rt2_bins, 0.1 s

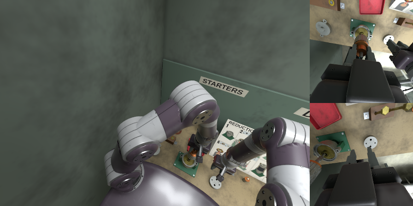R 341 -179 149, 1 0 -100, -1 -100 0, 36. L 336 -30 240, 0 0 -100, -1 -100 0, 30. Base. Camera 12 37 929, 57 32 -75, 48 -88 0

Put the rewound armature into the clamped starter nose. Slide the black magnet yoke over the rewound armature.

0 128 128 128 128 128 128 156 128 127 125 128 128 128 202 128 128 128
